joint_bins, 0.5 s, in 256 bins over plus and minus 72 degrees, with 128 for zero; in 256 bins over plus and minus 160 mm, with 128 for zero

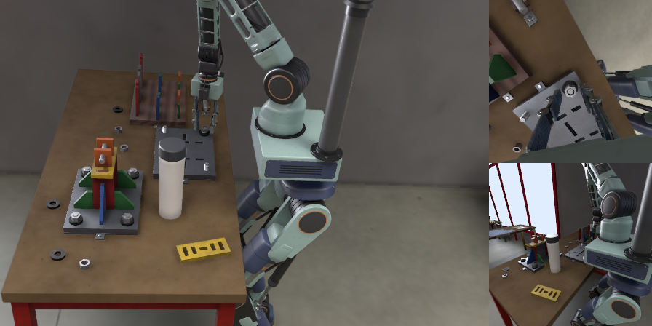R joints 30 40 -30 130 53 23 4, 230 -295 802, 0 1 -100, -95 31 0, 44. Torso joints 363. Base. Camera 347 1422 1839, -13 -82 -56, -99 9 10

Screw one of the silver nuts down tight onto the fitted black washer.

147 123 149 128 96 119 54 81 128 128 128 128
